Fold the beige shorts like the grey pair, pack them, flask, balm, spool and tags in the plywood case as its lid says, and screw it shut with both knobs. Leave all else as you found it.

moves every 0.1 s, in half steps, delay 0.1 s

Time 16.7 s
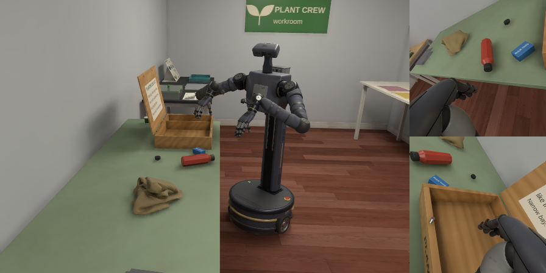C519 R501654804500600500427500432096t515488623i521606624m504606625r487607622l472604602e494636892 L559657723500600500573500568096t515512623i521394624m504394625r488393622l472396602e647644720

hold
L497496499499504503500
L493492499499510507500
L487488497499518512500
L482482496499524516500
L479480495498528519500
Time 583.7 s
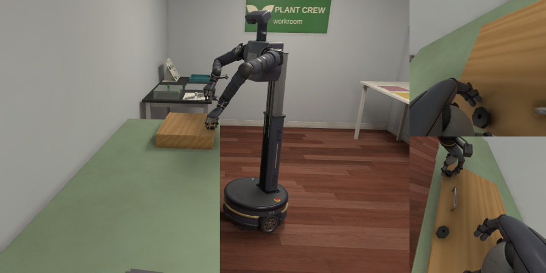C519 R512640867500600500446500416061t515509625i523585626m506585625r490540566l479539560e531581968 L513666779500600500579500561053t515488624i523420625m506420625r490459563l479460557e560566738

L500500500500466500500t500499500l500500502
L500500500500446500500
L500500500500430500500r500501502
L500500500500422500500
L500500500500422500500
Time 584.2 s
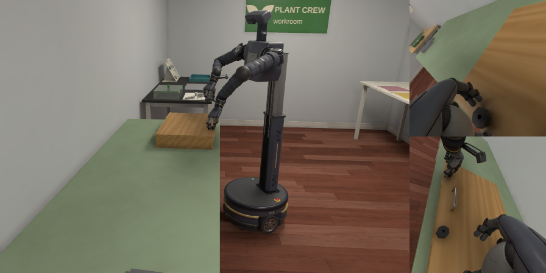C519 R512640867500600500446500416061t515509625i523585626m506585625r490540566l479539560e531581968 L513666778500600500538500592052t515487624i524420625m506420625r490460565l479461559e556573744

L500500500500422500500
L502500499500422500500
L502500499500422500500
L500500500499422498500
L500500500500422500500
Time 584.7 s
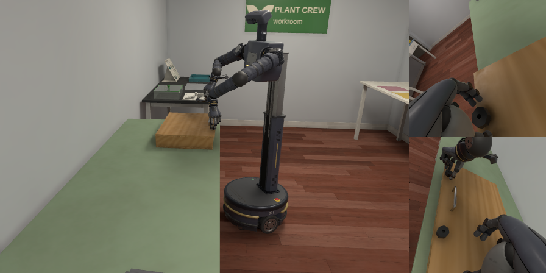C519 R512640867500600500446500416061t515509625i523585626m506585625r490540566l479539560e531581968 L513666778500600500466500594052t515487624i524420625m506420625r490460566l479460559e553582752

L500500500500422500500
L502500499500422500500e491508518
L502498499500426500500
L499498498500440500500
L501500497500456500500
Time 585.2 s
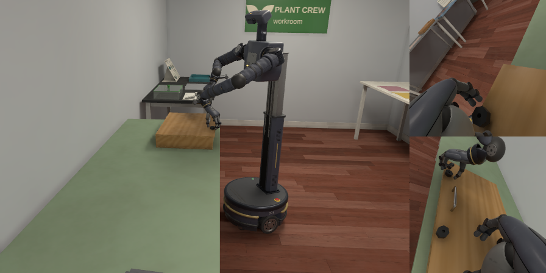C519 R512640867500600500446500416061t515509625i523585626m506585625r490540566l479539560e531581968 L513666778500600500415500552052t515487624i524420625m506420625r490460566l479460559e552585756

L500500500500476500500
L500500500
hold
Lt500496500i500504500m500504500
Lt500495500i500505500m500505500
Li500505500m500505500
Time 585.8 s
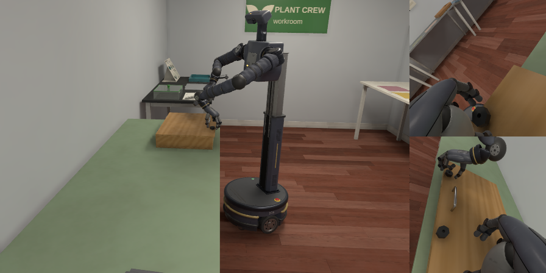C519 R512640867500600500446500416061t515509625i523585626m506585625r490540566l479539560e531581968 L514666778500600500409500542049t515485624i524421625m506421625r490460566l479460559e552586756

Lt500496500i500505500m500505500
Lt500496500i500505500m500505500
Li500505500m500505500
Lt500496500i500505500m500505500
Lt500496500i500505500m500505500
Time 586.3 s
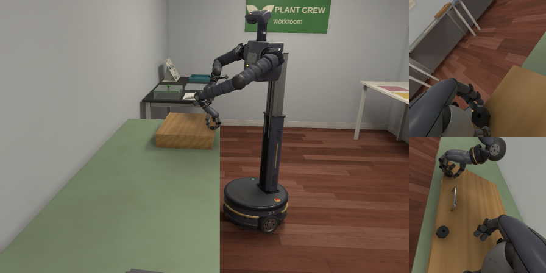C519 R512640867500600500446500416061t515509625i523585626m506585625r490540566l479539560e531581968 L513666778500600500410500543035t515479624i524429625m506429625r490460566l479460559e552586756

Lt500496500i500505500m500505500
Lt500499500i500506500m500500499
Lt500493499i499504499m500504499
Lt501478494i498510497m500510496r500500498l500500498
Lt503467488i497515494m499516493r500500497
Lt503474492i498512496m499513495l501500497
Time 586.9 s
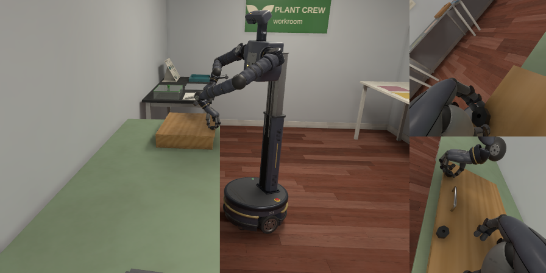C519 R512640867500600500446500416061t515509625i523585626m506585625r490540566l479539560e531581968 L513666778500600500410500543028t515476624i524434625m506432625r490460565l478460558e552586756

Lt503474492i498513496m499514495r500500497
Lt503471490i498515495m500516494r500500497l501499498
Lt503468489i498516495m500517494l500500498
Lt503465486i498518494m500518493r500500497l500500498
Lt503464485l500500498
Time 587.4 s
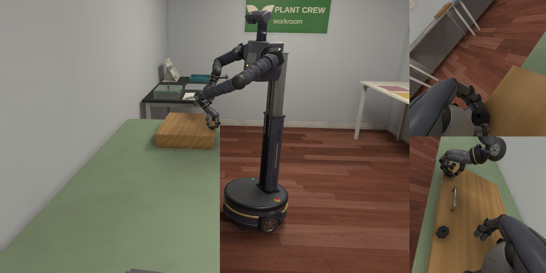C519 R512640867500600500446500416061t515509625i523585626m506585625r490540566l479539560e531581968 L513666778500600500410500543026t516475624i524435625m506433625r491460560l479460555e552586756

Lm500519492r500499497l500499498
L500500500500506500500t503464485l500499498
L500500500500514500500
L500500500500522500500r499499498l500499498
L499500498500528500500t503467487i497516494m499518492
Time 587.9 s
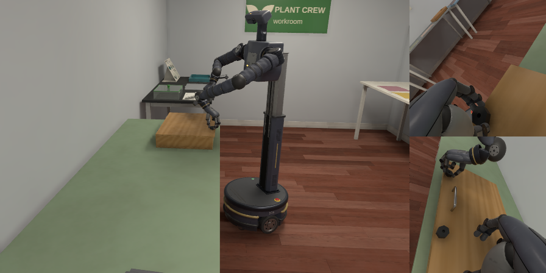C519 R512640867500600500446500416061t515509625i523585626m506585625r490540566l479539560e531581968 L513666778500600500414500551025t516474624i525435625m506433625r490459557l478459552e552585756

L499500498500532500500t501475492i497513496m499514495
L499500498498532501500r500498499
L499500498500532500500
L499500498500532500500t500471489i498515495m500515494
L499500498500532500500t500467487i498517494m500516493
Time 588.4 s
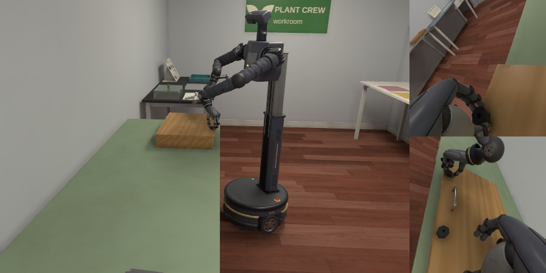C519 R512640867500600500446500416061t515509625i523585626m506585625r490540566l479539560e531581968 L514666778500600500433500574025t518475624i524434625m505434625r490457555l478458551e552583755

L499500498500532500500t500464485i498518493m500518492
L499500498500534500500
L499500498500534500500i497518494
L499500498500532500500t498465485
L499500498500532500500
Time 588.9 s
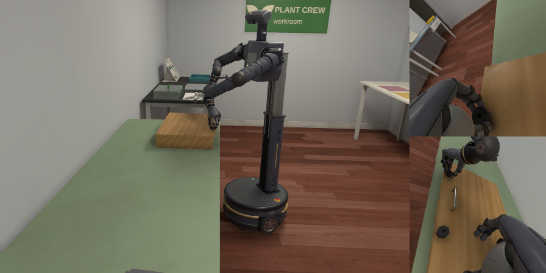C519 R512640867500600500446500416061t515509625i523585626m506585625r490540566l479539560e531581968 L514666779500600500457500590024t520474624i524435625m505435625r490457555l478458551e552581753

L499500498500534500500
L499500498500532500500t495465486m501516493
L497500499501526502500
L496500497501520502500t492465485
hold
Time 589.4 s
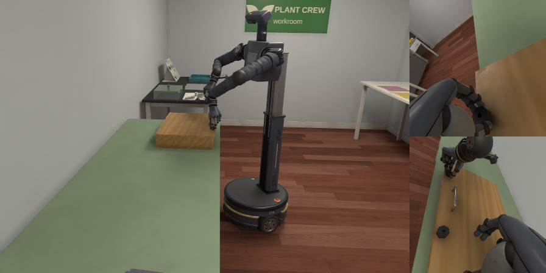C519 R512640867500600500446500416061t515509625i523585626m506585625r490540566l479539560e531581968 L514666779500600500481500598024t522474624i524435625m505436625r490457555l478458551e552578751

hold
L497500499498512501500t491465485
L497500499498522501500
L496500497500526500500t490465485
L496500497500526500500
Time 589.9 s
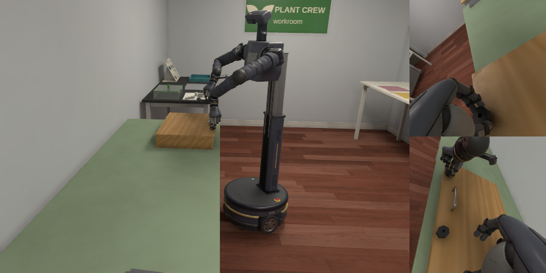C519 R512640867500600500446500416061t515509625i523585626m506585625r490540566l479539560e531581968 L514666778500600500493500600023t522474624i523435625m505436625r490457555l478458551e552577750

L497500499501526502500t488465485
L496500500501526502500
L495500498500526500500
L496500500500524500500t487465485
L496500500501516502500
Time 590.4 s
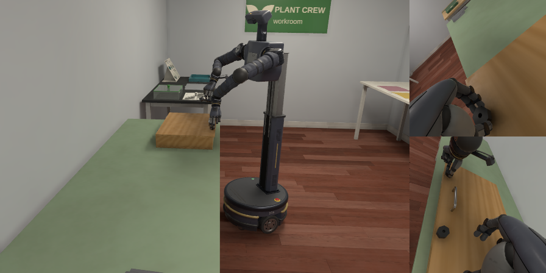C519 R512640867500600500446500416061t515509625i523585626m506585625r490540566l479539560e531581968 L514666778500600500514500599023t521474624i523434625m505436625r490457555l478458551e553574748

hold
L496500500500506500500
hold
hold
L496500500501512502500
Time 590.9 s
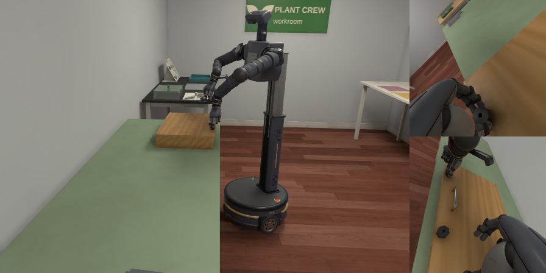C519 R512640867500600500446500416061t515509625i523585626m506585625r490540566l479539560e531581968 L514666778501600499516500599023t521474624i523434625m505436625r490457555l478458551e553574748

L496500500501520502500
L496500500501522502500
L496500500500524500500
L496500500500524500500
L496500500501524502500m501513494
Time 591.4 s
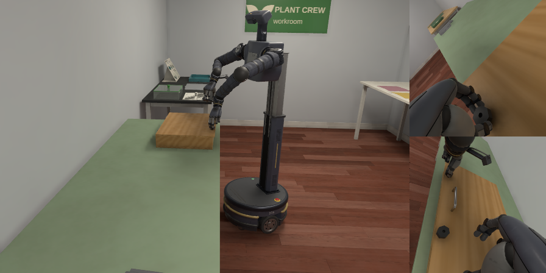C519 R512640867500600500446500416061t515509625i523585626m506585625r490540566l479539560e531581968 L514666778500600499532501595023t521474624i523434625m505437625r490457555l478458551e554572746

hold
L494500501502510499500
L494500501
L494500501501504502500
hold
hold
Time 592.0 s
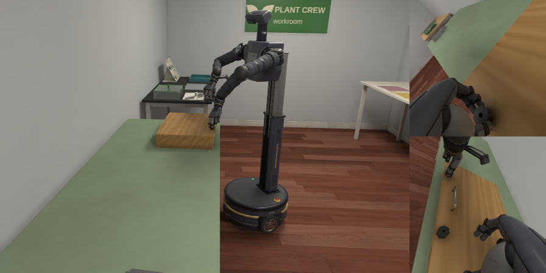C519 R512640867500600500446500416061t515509625i523585626m506585625r490540566l479539560e531581968 L514666778500600500537500593024t522474624i523434626m505437625r490457555l478458551e554571745

Lt492472490i499514496m501510496
Lt495491498i500505499m500503499
Lt500501500i500499500m500499500
Lt499502500i500498500m500497500
Lt499503500i500497500m500496500
Lt499503500i500496500m500496500
Lt497511500i500489500m501487500r500502504l500501504
Lt495510500i500489500m501484500r500501503l500501503
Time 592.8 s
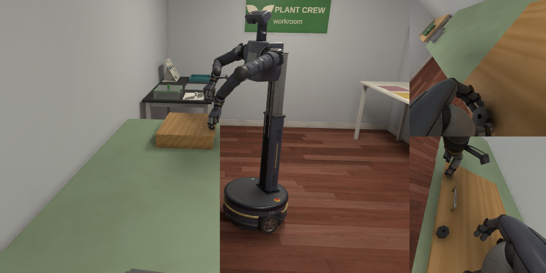C519 R512640867500600500446500416061t515509625i523585626m506585625r490540566l479539560e531581968 L513666778500600500539500592033t521478624i523430626m505432625r490457555l478458551e554571745

Lt495507500m501488500r500502507l501502506
Lm501496500r500501503l500500503
Lt498500500m501501500r500503504l500500503
Lr500501503l500500502
Lm500501500r500500504
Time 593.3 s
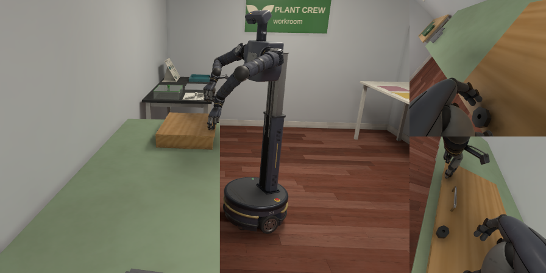C519 R512640867500600500446500416061t515509625i523585626m506585625r490540566l479539560e531581968 L513666778500600500539500592053t516487624i523420626m506419625r490460563l478460557e554571745

hold
Ll500500501
hold
hold
Rt500497500i500504500m500503500 L502480499l501501501
Rt500495500i500505500m500505500 L503458496t500504500i500496500m500496500e500470491
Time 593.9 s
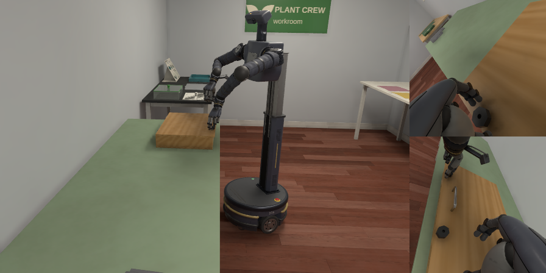C519 R512640867500600500446500416062t515508625i523585626m506585625r490540566l479539560e531581968 L514666778500600500539500592052t515487624i523420626m506419625r490460566l478460559e555570744

Rt500494500i500506500m500506500 L504446489t500508500i500491500m500492500e504458485
L507444483t500504500i500496500m500496500
Rt500495500i500505500m500505500 L512442471500496500500t500510500i500491500m500491500
Rt500495500i500505500m500505500 L517442462500492500500t500504500i500497500m500497500
Rt500494500i500506500m500506500 L520446452500492500500t500511500i500489500m500489500
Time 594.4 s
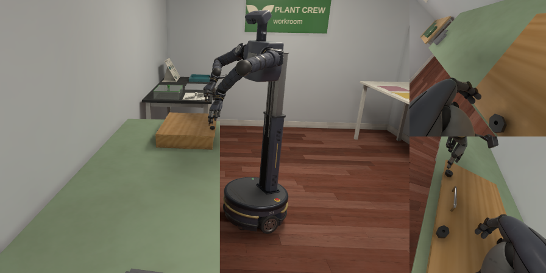C519 R512640867500600500446500416077t515501625i524593626m506593625r490540566l479539560e531581968 L516651774499600500537500593069t515495624i523411626m506411625r490460566l479461559e559559737

Rt500495500m500505500 L524450445500492500500t500504500i500497500m500496500
Rt500495500i500504500m500505500 L526454444499490498500t500510500i500490500m500489500
Rt500495500i500504500m500505500 L526456444499490498500t500504500i500496499m500496500
Rt500496499i500505499m500505500 L524460445500490500500t500508499i500492499m500491500
Rt501496499i500504499m500505500 L524464445500488500500m500495500
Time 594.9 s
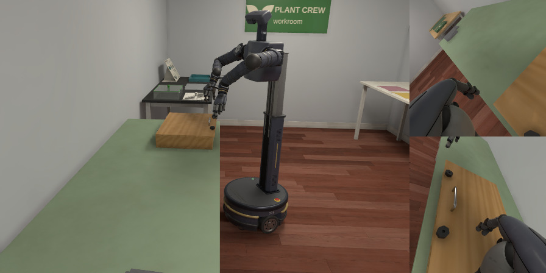C519 R512640867500600500446500416094t515492624i524601626m506601626r490540566l479539560e531581968 L522638759500600500529500596091t515506625i523400626m506400625r490460566l479461559e573550727

Rt501496499i500504499m500505500 L522470451500490500500t500506499i500493498m500494500
Rt500497499i500503499 L519476461500492500500
L511486477
hold
hold
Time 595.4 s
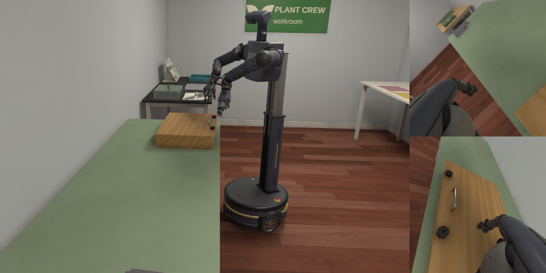C519 R512640867500600500446500416096t515488623i524605625m506607626r490540566l479539560e531581968 L526632749499600500523500597096t515512623i523394624m507394625r490460566l479461559e582547723

hold
hold
hold
hold
hold
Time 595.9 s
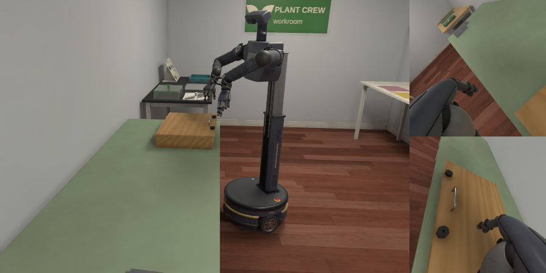C519 R512640867500600500446500416096t515488623i524605625m506607626r490540566l479539560e531581968 L526632749499600500523500597096t515512623i523394624m507394625r490460566l479461559e582547723

hold
hold
hold
hold
hold
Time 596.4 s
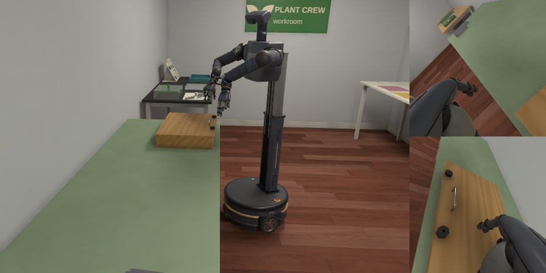C519 R512640867500600500446500416096t515488623i524605625m506607626r490540566l479539560e531581968 L526632749499600500523500597096t515512623i523394624m507394625r490460566l479461559e582547723

hold
hold
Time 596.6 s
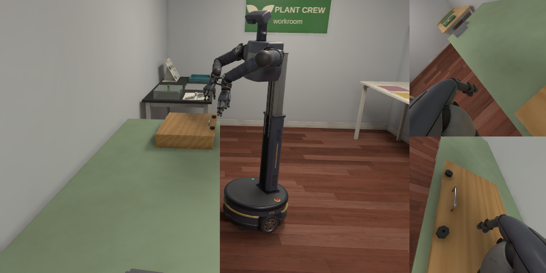C519 R512640867500600500446500416096t515488623i524605625m506607626r490540566l479539560e531581968 L526632749499600500523500597096t515512623i523394624m507394625r490460566l479461559e582547723

hold
hold
hold
hold
hold
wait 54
done
